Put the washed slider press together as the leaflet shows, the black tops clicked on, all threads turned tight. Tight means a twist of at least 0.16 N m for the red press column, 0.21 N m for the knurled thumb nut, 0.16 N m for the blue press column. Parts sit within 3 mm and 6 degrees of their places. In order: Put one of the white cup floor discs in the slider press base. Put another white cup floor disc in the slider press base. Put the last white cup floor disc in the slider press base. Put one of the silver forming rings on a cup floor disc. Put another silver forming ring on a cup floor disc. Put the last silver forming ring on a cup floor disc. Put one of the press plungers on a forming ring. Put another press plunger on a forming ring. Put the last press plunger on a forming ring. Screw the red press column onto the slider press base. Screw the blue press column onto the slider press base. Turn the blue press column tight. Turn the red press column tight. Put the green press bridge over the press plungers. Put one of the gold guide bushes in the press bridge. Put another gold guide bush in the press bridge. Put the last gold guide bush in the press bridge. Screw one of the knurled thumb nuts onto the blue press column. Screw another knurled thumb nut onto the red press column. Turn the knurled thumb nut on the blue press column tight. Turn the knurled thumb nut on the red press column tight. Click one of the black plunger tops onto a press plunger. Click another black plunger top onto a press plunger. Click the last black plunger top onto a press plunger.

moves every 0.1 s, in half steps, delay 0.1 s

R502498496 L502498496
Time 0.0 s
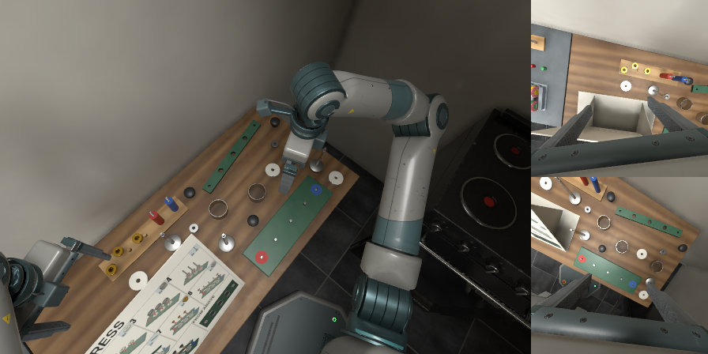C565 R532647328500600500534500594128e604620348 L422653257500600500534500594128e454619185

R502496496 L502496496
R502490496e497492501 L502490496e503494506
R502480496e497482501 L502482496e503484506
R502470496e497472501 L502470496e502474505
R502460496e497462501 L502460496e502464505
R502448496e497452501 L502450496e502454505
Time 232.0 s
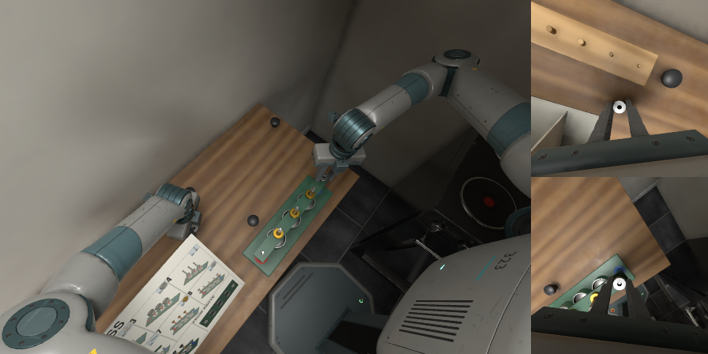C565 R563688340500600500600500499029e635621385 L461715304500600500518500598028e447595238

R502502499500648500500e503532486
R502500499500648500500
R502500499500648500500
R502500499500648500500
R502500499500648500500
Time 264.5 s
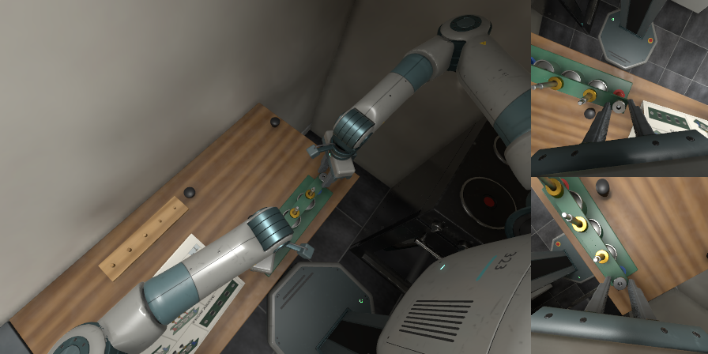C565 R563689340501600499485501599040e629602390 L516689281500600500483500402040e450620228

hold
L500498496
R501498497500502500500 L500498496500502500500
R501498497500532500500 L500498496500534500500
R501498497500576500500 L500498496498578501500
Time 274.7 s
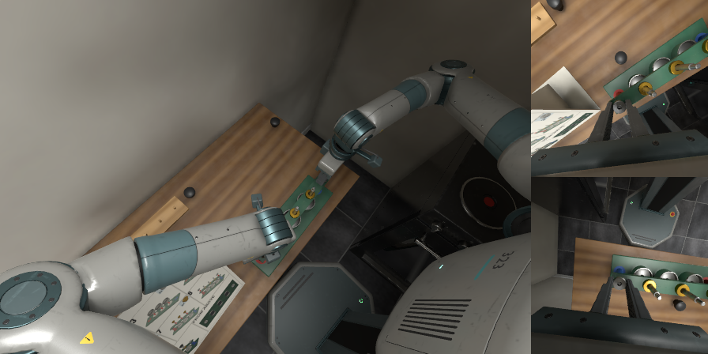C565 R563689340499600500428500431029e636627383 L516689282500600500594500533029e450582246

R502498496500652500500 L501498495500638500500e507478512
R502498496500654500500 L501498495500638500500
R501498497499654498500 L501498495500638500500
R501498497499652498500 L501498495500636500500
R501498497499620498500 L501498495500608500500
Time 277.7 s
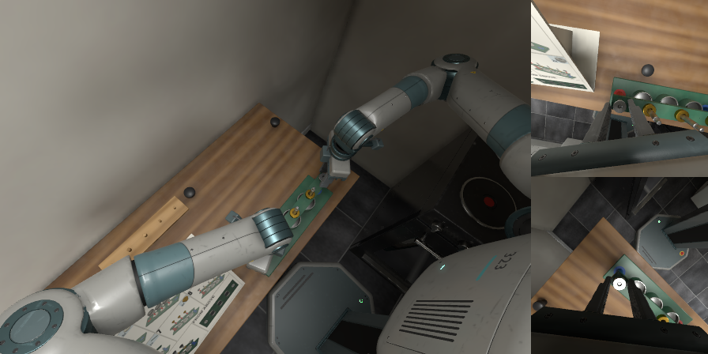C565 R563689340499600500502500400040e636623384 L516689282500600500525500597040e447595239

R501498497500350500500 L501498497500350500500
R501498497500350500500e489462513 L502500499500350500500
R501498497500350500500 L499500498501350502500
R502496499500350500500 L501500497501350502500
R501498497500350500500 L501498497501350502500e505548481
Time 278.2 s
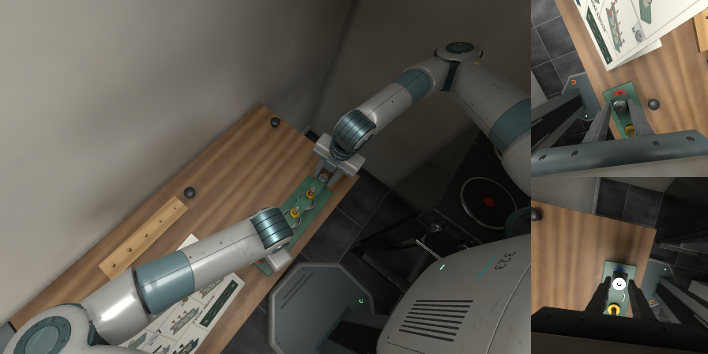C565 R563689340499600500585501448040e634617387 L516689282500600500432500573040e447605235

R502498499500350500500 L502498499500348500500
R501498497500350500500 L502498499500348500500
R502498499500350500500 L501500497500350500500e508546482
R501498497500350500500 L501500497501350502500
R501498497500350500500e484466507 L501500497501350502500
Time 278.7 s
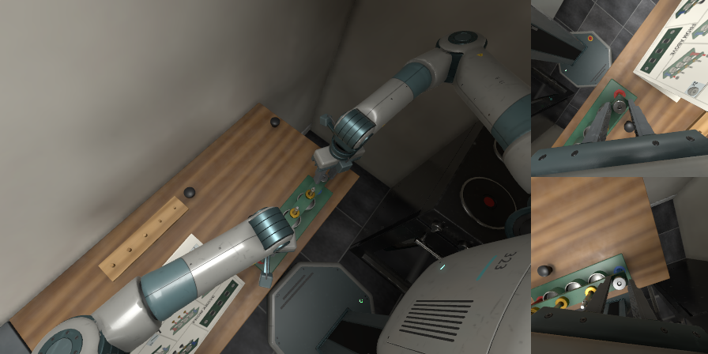C565 R563689340500600499590501544040e632611388 L516689282500600500402500481040e449615231

R502498496500350500500 L501498497500350500500
R501498497500382500500 L501498497500382500500
R502498499500426500500 L501498497500426500500
R501498497500466500500
R502498499500488500460 L502500499501488502460
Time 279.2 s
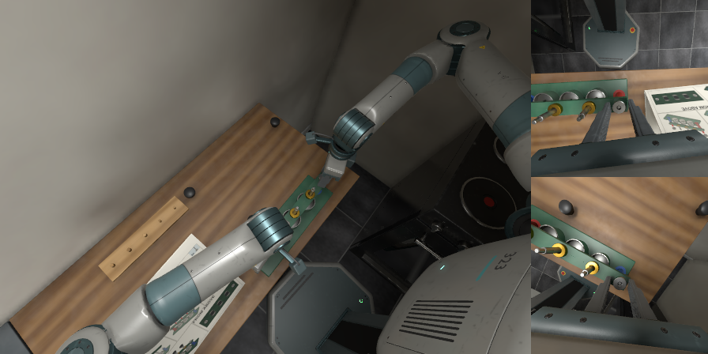C565 R563689340500600499530501595040e630605389 L516689281500600500446500416040e451623228

hold
hold
hold
L500500496500502500500
R501498497500530500500 L500500496498530501500e494484506
R501498497502572499500 L500500496498572501500
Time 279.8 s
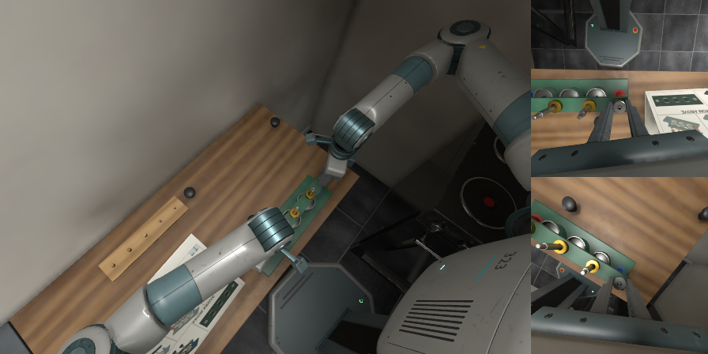C565 R563689340500600499528501596029e630605390 L516689282500600500448500415029e451624228

R501498497502610499500e505520497 L501500497498612501500
R501498497502632499500 L501500497500632500500
R501498497500638500500 L501500497500642500500e487448517
R501498497500642500500 L501500497500642500500
R501498497500642500500 L501500497500644500500
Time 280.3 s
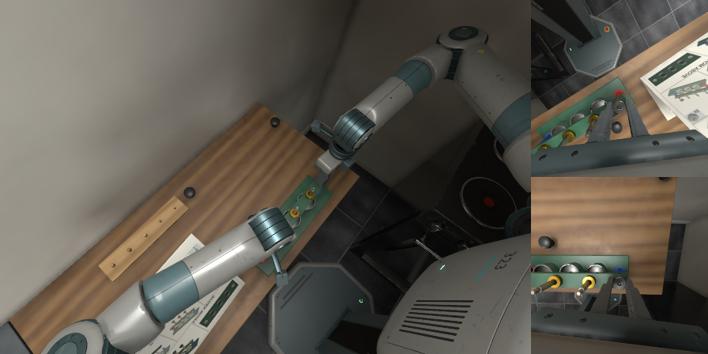C565 R563689340500600499580500560029e631609389 L516689282500600500407500464029e449617230

R502498499499642498500e508526493 L501500497500644500500
R502498499499642498500 L501500497500644500500
R502498499499642498500 L501500497500644500500e495452519
R502498499500642500500 L501500497500644500500
R502498499500642500500 L501500497500644500500
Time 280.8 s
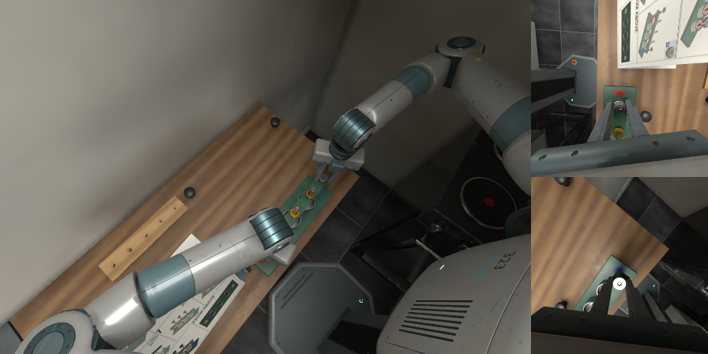C565 R563689340499600499595500470029e634614387 L516689282500600500417500556029e447608233

R502498499499644498500 L502500496500644500500e500450523
R502498499499644498500 L502500496500644500500
R503498498499644498500 L502500496501644502500
R503498498501642497500e501528490 L502500496500644500500e502450522
R503498498501642497500 L502500496500644500500
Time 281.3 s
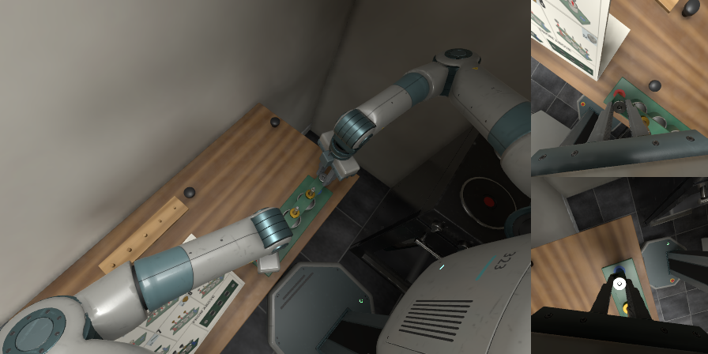C565 R563689340499600499530500405029e636621385 L516689282500600500498500600029e447599237

R503498498499642498500 L502500496500644500500
R503498498499642498500 L502500496500644500500e504450523
R502498496500642500500 L502500496500644500500
R502498496500642500500 L501500495500644500500
R502498496500642500500e501534486 L501500495500644500500e512448528
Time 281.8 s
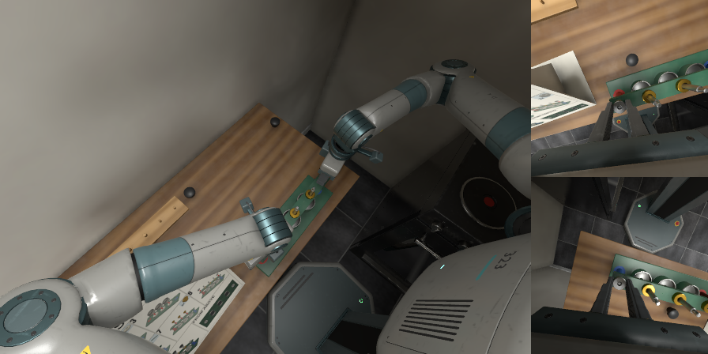C565 R563689340499600500440500420029e637627383 L516689282501600500581499558029e448589242

R502498496499644498500 L501498495500644500500
R502498496499642498500 L501498495500642500500
R501498497499614498500 L501498495500614500500
R502498499502572499500 L501498497500572500500
hold
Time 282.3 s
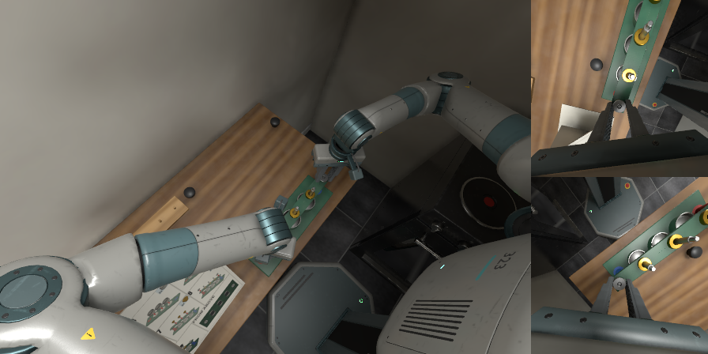C565 R563689340500600500400500500029e637634379 L516689281500600499595499470029e450580247

L502498499500514500500
R501498497500506500500
hold
hold
R501498497500502500516 L503498498500502500516
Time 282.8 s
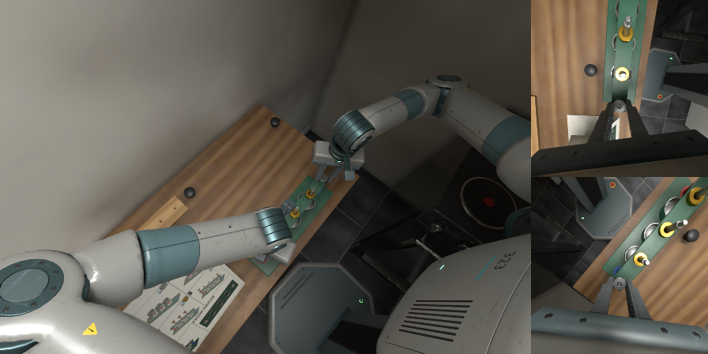C565 R563689340500600500401500514028e637635379 L516689281500600499590499456028e451579248

hold
hold
hold
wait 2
R501480497 L499482498503494501500e501482497
R499462503e491468517 L500460500503484501500
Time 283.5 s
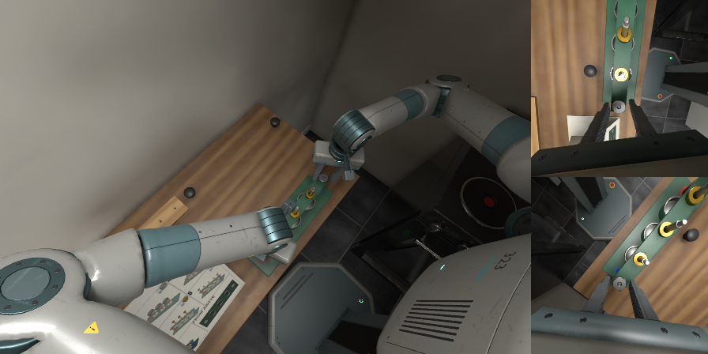C565 R563689340500600500401500515044e637635379 L516689282500600499590499456044e451579248

R488442523e488450526 L497428511500464500500
R475438552500500500504e483432531 L495408526500444500507
R457458584e486440527 L486410559500422500500
R443484608e486454520 L479430589500406500505
R438510623 L472470614500400500500
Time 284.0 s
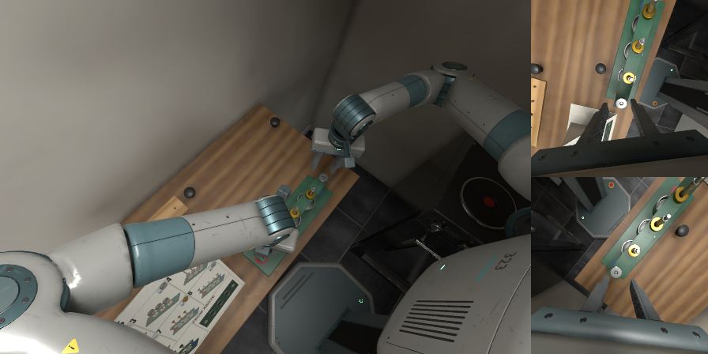C565 R560681346500600500401500514048e635626383 L515677285500600500598500480051e451569247

R435526629500502500504 L472510621500404500503
R434532632 L477556607500420500500
R435536629503500501503 L481594581502438499500e518578550
R434536628 L488622554502458499500
R434536628 L491634531503474501500
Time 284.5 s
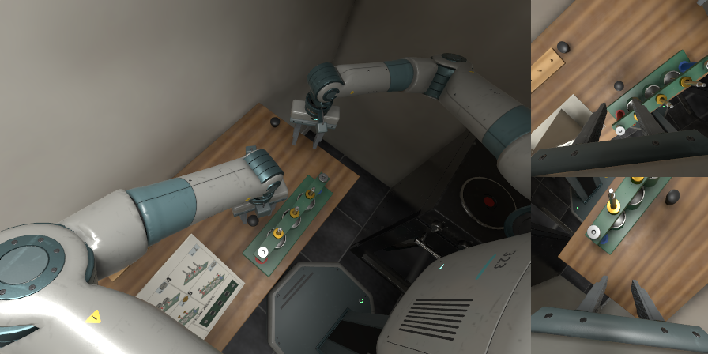C565 R548685371501600499401501515055e631623384 L510680306500600499592500538060e455573255

R434536628 L497620514
R435538629504500502504 L498594504503494501500
R436546627 L499558498
R439552617 L501530497
R454556590
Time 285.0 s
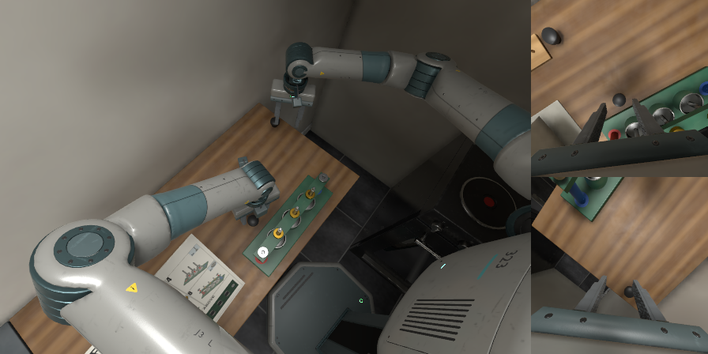C565 R535693396501600499401501515059e619622383 L509701311501600499587500549060e457589259

R468554561
R484540533
R494522513503500501500
hold
hold
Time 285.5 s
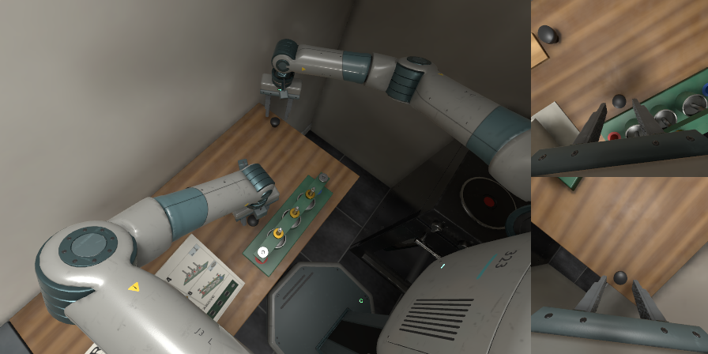C565 R528702409500600500401500515059e609624381 L509702311501600500587499549060e457590259

hold
hold
L500510496
L501524495
L502544492
L503556493
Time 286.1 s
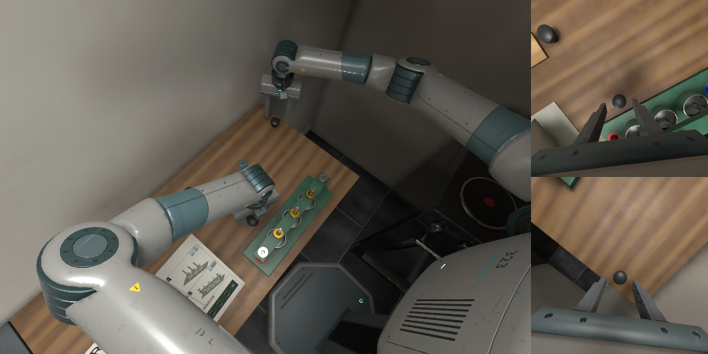C565 R528702409500600500401500515059e609624381 L509704311501600500587499549060e457591259

L501554495
L501544497e511532510
hold
hold
hold
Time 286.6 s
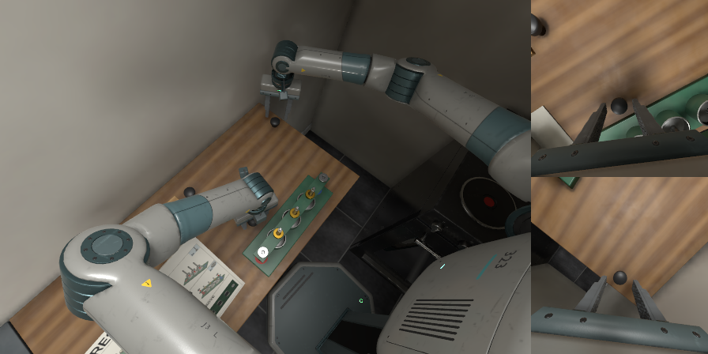C565 R528702409500600500401500515059e609624381 L509713310501600500587500549060e459598260

hold
L500500496500500500460
L501500497500500500460
L501500497500500500460
L501498497500500500490
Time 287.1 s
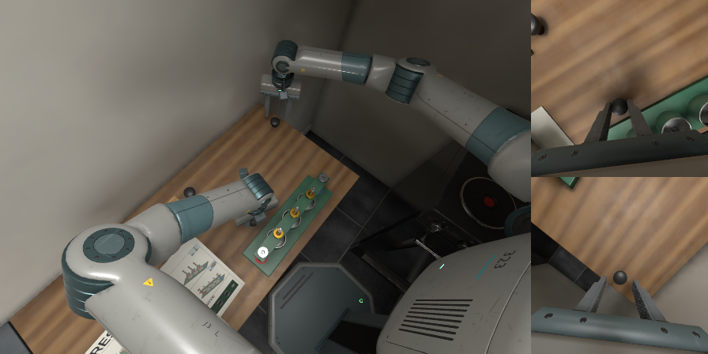C565 R528702409500600500401500515059e609625381 L509713310500600500587500549036e459598260

L501498497500500500490
L501498497500500500490
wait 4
L501480497
L501458497
L501422497
L503392493
L507370491
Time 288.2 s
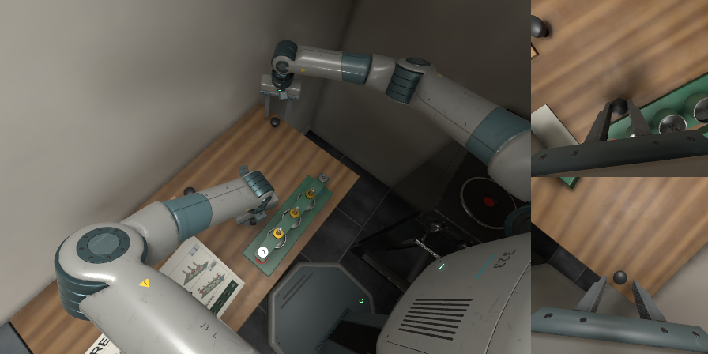C565 R528702409500600500401500515059e609625381 L509709310500600500587500549036e458595260

L512358488e488398484
L519358482e493398484
L527360475e498400485
L541370464e500408484
L555382451
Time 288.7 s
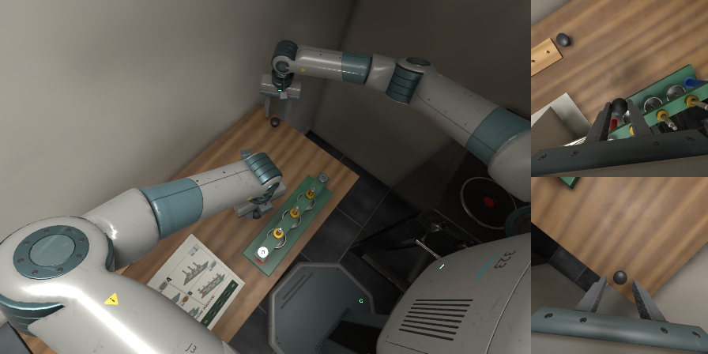C565 R528702409500600500401500515059e609625381 L511683308500600501587499549036e456576257

L573412436
L584446427
L572488437
L547518458
L523526477
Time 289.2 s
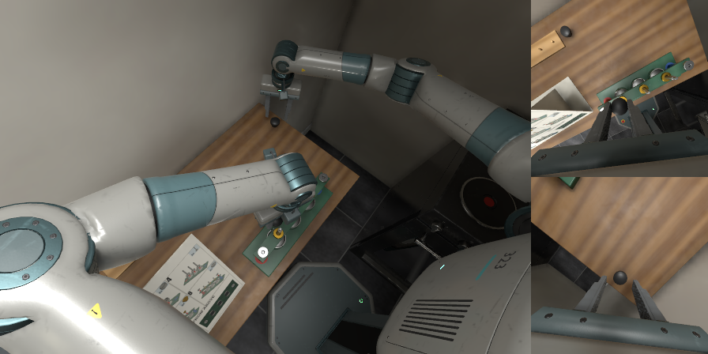C565 R528702409500600500401500515059e609625381 L524667298500600500587500549036e458564257

hold
hold
hold
hold
hold
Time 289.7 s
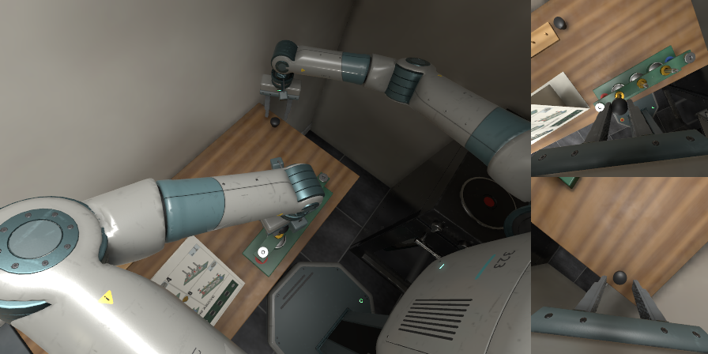C565 R528702409500600500401500515059e609625381 L527670295500600500587500549036e459567259

hold
hold
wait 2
R499510498 L499504498e500500500
R499524498 L499510498
R499544498 L500516500
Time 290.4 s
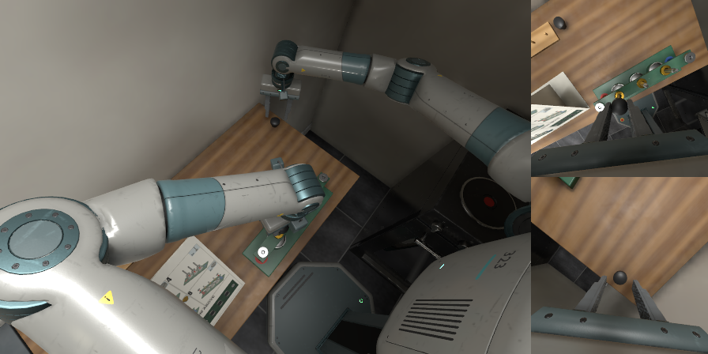C565 R528702409500600500401500515059e609625381 L527670295500600500587500549036e459568259

R499556498 L500516500
R499552498 L501516497
R499540498 L501516497
R501524497 L501520497
L501522497
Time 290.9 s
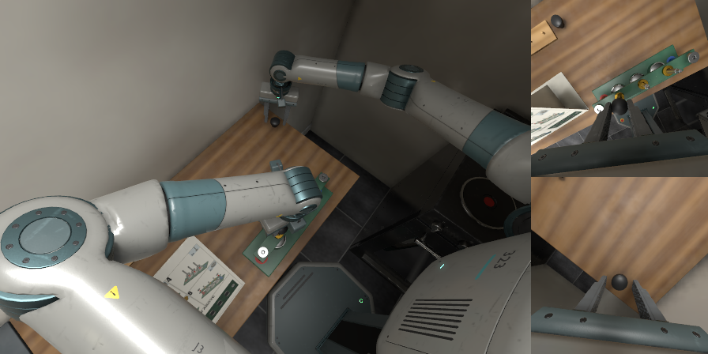C565 R528712409500600500401500515059e606629378 L527674295500600500587500549036e459570260

L501524497
L501522497
L501524497
R499498498500500500460
R497498499500500500460
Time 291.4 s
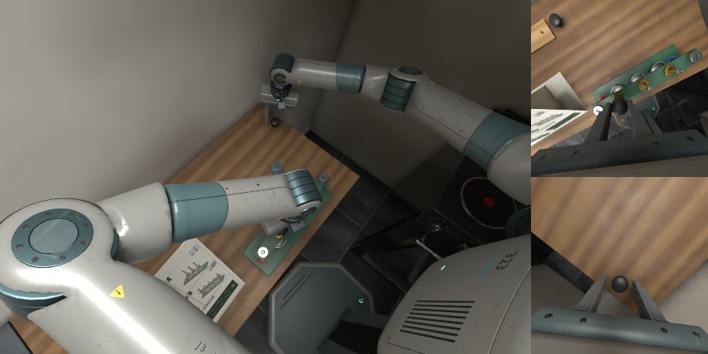C565 R528713409500600500401500515059e606629378 L527676295500600500587500549036e459572261

R497498499500500500460
R500498500500500500490
R500498500500500500490
R502498499500500500490
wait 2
R499498498
hold
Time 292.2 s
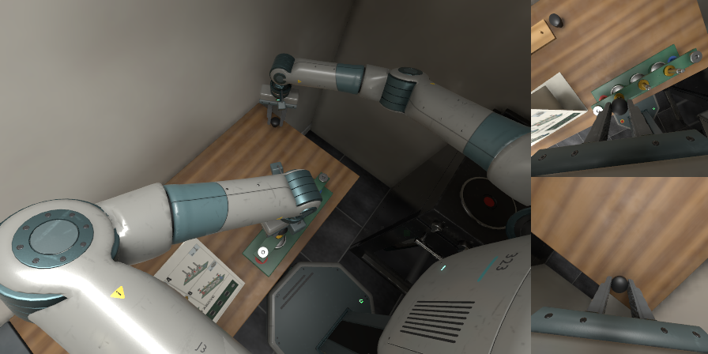C565 R528713409500600500401500515036e606629378 L527676295500600500587500549036e459572261

hold
hold
hold
R498498501
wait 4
L500508496
L500496496
L498486497
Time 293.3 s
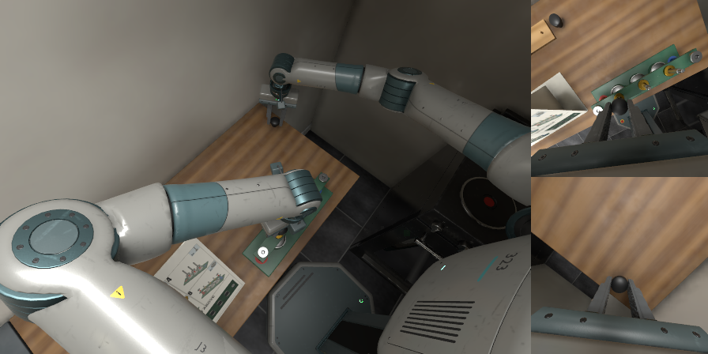C565 R528713409500600500401500515036e605629378 L527676295500600500587500549036e459572261

L501478497
L501480497
L502488496
hold
hold
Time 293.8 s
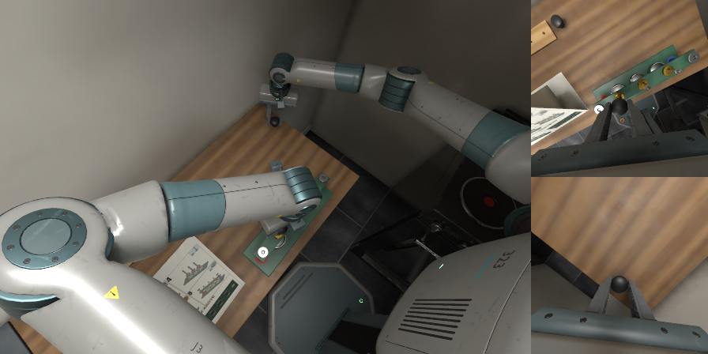C565 R528713410500600500401500515036e606629378 L527674295500600500587500549036e459570260

hold
L501504497
L501508497
L501510497e502504503
L501510497500500500516
L501508497
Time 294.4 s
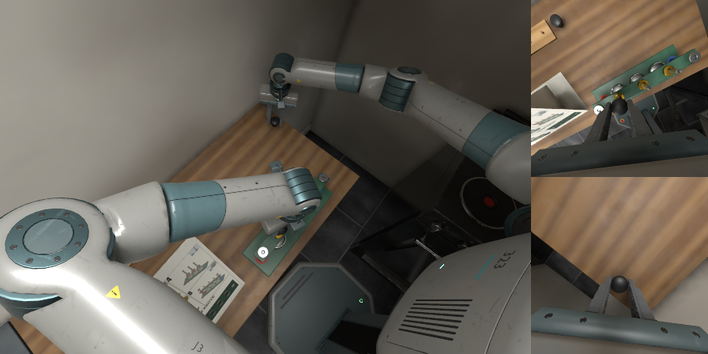C565 R528713410500600500401500515036e606629378 L527675295500600500587500549036e459571260

hold
hold
hold
hold
hold
R503478493 L501480497
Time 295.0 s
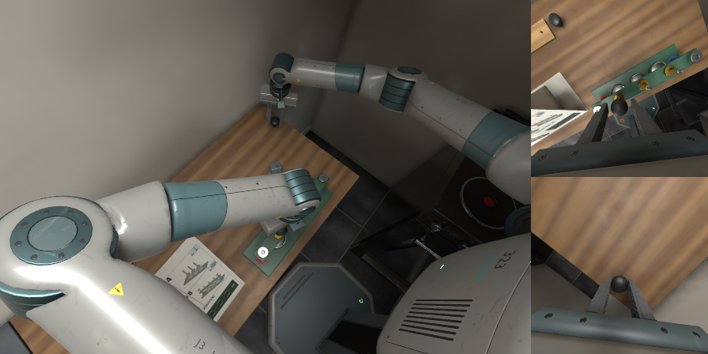C565 R528713410500600500401500515036e606629378 L527676295500600500587500549052e459571261

R505458485 L499460498
R512432458500498500500 L488434503500492500500
R521418425500496500500 L470426513500482500500
R531416396 L438450530500460500500
R537420378500494500500 L408486545500442500503e469494448
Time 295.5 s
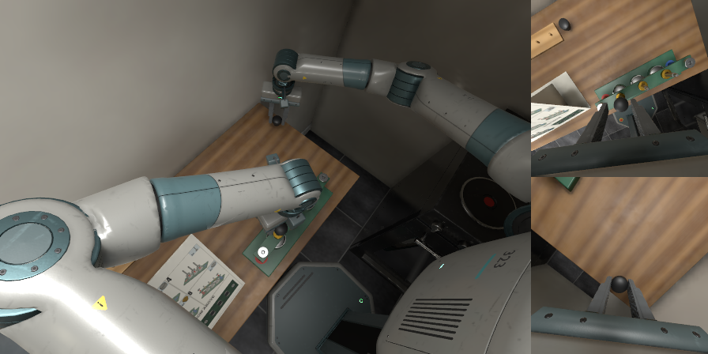C565 R529704403500600501401500514036e611627380 L524667297500600500585500553052e458565258

R539426370499494498500 L385524557500428500500e467524452
R538428368496494498500 L376546562500424500500e470538462
R540428367496494498500 L375556563501422502500e477546474
R540428367496494498500 L375560563501422502500e483550482
R541428366499494498500 L376562562501422502500e488554491
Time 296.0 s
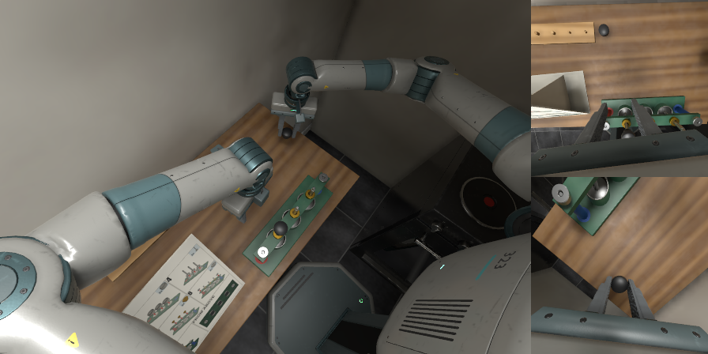C565 R536690379499600501401499510036e621625383 L503672308501600499551500586055e453568250

R540426367499494498500 L376562562501422502503e493556500
R539426365499494498500e490484506 L375562563501422502500e499556505
R539428365497492499500e479464512 L373562564502422503504
R540430367e470446516 L375564563502422503500
R541432366498492497500e455438515 L376564565502422503500
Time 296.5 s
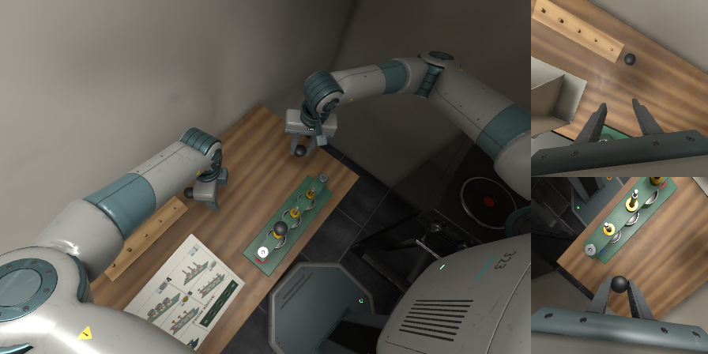C565 R544676354499600502400499506036e622622384 L479684321501600499501501600059e451578249

R542442363498494497500e446438511 L381570562502424503500
R540458364498494497500e439450506 L390574558502430503500
R534486389e448474498 L414574544502446503500
R525512420497496499500 L443566529504464502500
R515520454 L471546515
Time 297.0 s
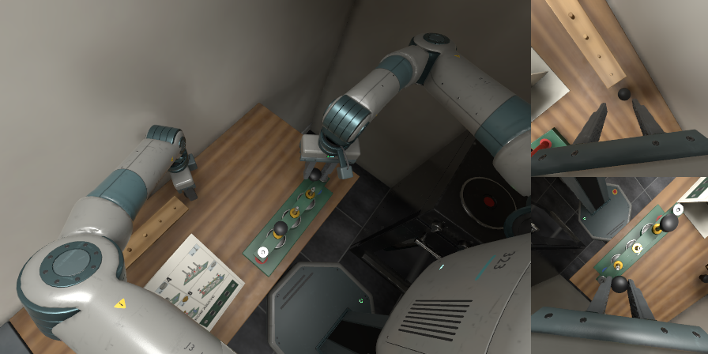C565 R551668330500600502400500502036e613611386 L457698332501600499456501590059e455590255

hold
L499508503501498502500
hold
hold
hold
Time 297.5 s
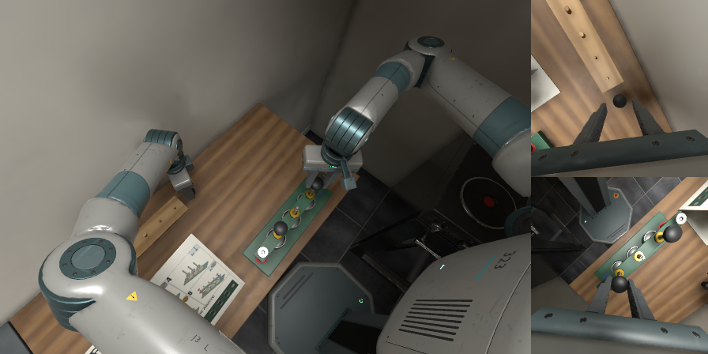C565 R552670326500600500400500501036e611613385 L455702333500600500451500587059e456595257

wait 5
R503498498
hold
hold
hold
R502504496 L502510499
R501510495 L502524499
R501514495 L502544499
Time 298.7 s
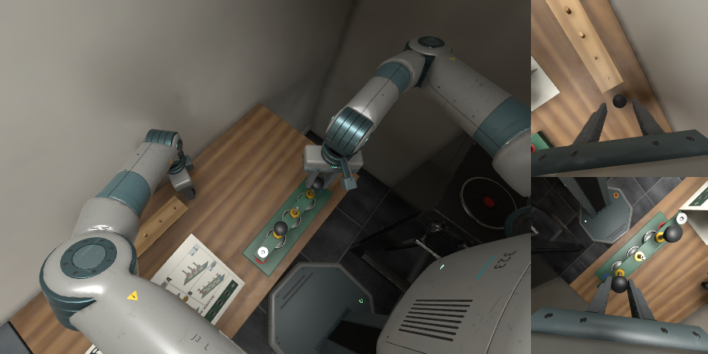C565 R552670326500600500400500501036e611613385 L455703333500600500451500587059e456595257

R502516496 L501556497
R501516497 L501554497
R502518499 L501542497
R501520497 L502524499
R503522498
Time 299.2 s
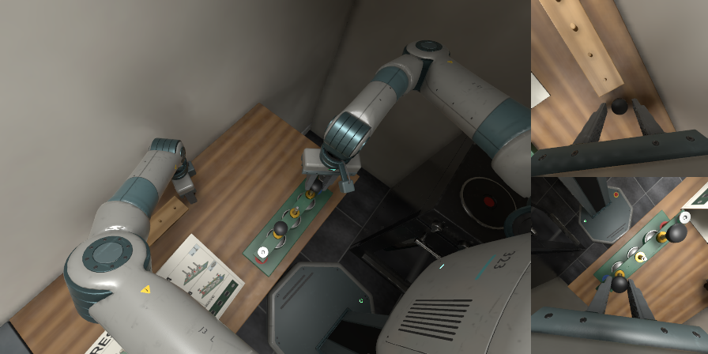C565 R552674326500600500400500501036e612615385 L455713333500600500451500587059e459602259

R502524496
R502522496
R503522498 L501498497500500500460
R503522498 L501500497500500500460
L502500499500500500460
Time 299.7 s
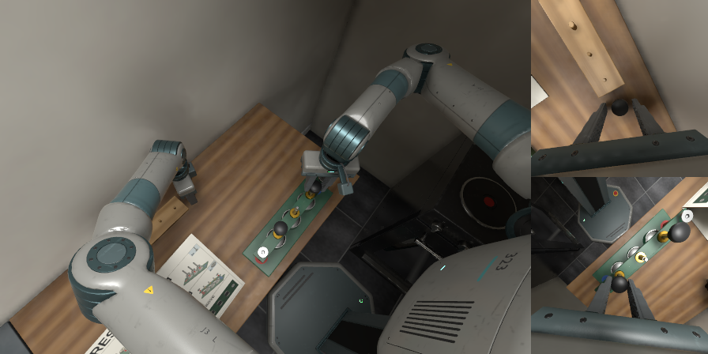C565 R552676326499600501400499501036e613617384 L455713333500600500451500587044e459603259

L502500499500500500464
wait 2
R503508498
R503494498
R503484498
R503478498
hold
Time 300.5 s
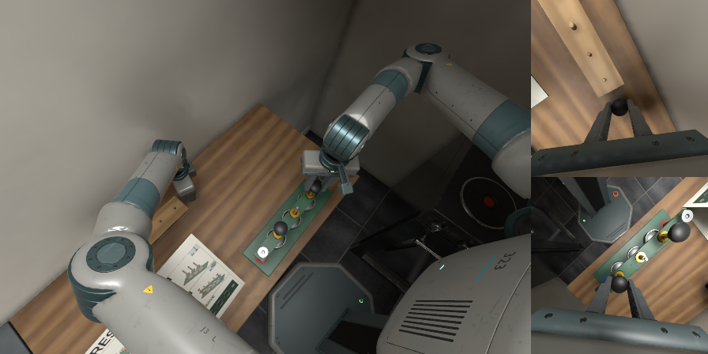C565 R552675326499600501400499501036e613617384 L455713333500600500451500587036e459603259

R502488496
hold
hold
R502502496
R502506496
R502510496
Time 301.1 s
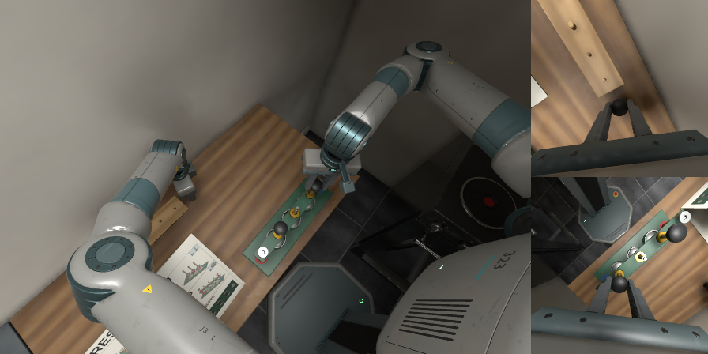C565 R552674326499600501400499501036e612616385 L455713333500600500451500587036e459603259

R502510496499500498516
R502508496
hold
hold
hold
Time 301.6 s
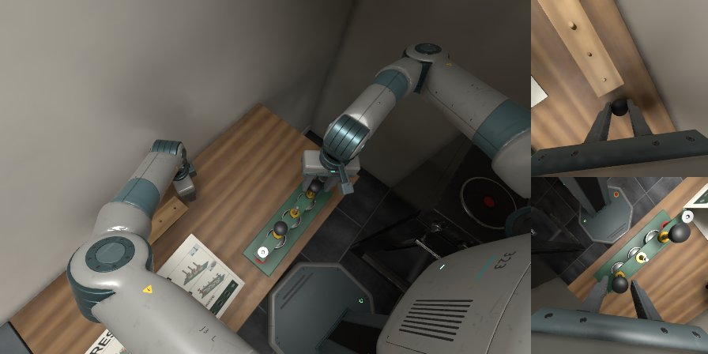C565 R552675326500600500400500501052e612617384 L455713333500600500451500587036e459603259

hold
R501480497 L505480497
R503460501502500499508 L513458495
R509436515e505452516 L540432488500502500500
R522426533500500500519 L571418479500504500500
R543436565500500500500 L605416470500506500500
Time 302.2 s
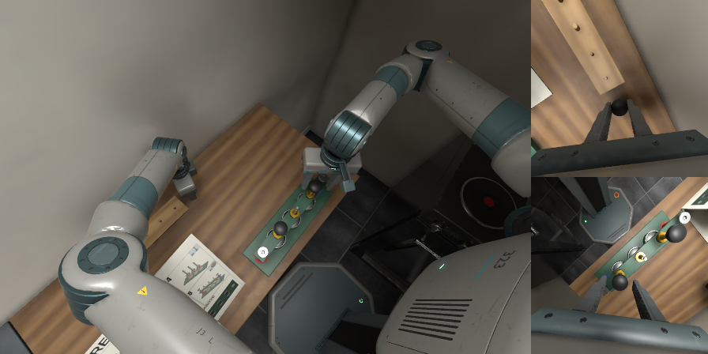C565 R553671326500600501400500501060e612614385 L456709333500600500452500587036e458600258

R562456593500500500520 L621418465500506500500
R577478617 L631424462500508500500e496432500
R581488629500500500520 L634426463499508498500e503438510
R583494632 L633428461499508498500e510438513
R580494627500500500509e648464491 L633428461499508498500
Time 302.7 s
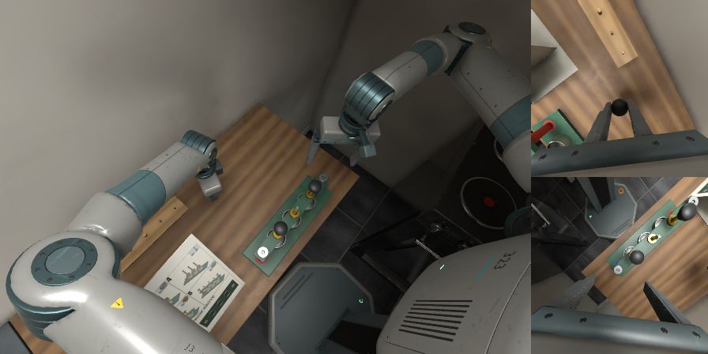C565 R563663344500600500400500501119e634605389 L478694327499600501456499590036e455585256

R569496608 L633430461499508498500
R552494583 L633428461499508498500
R532496551 L633428461497508499500
L632428459499508498500
L632430459499508498500
